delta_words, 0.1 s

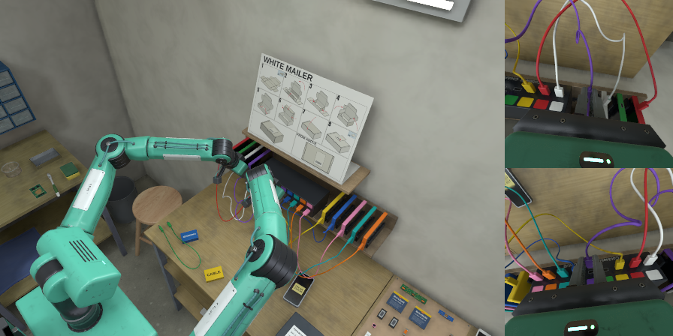R 81 986 866, 31 89 33, -74 0 68, 15. L -46 978 992, 32 89 34, -73 0 69, 7. Base. Camera 1256, -1 69 72, 100 1 0

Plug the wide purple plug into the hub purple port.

R right 0 close 15 L right 0 close 7 B500500500
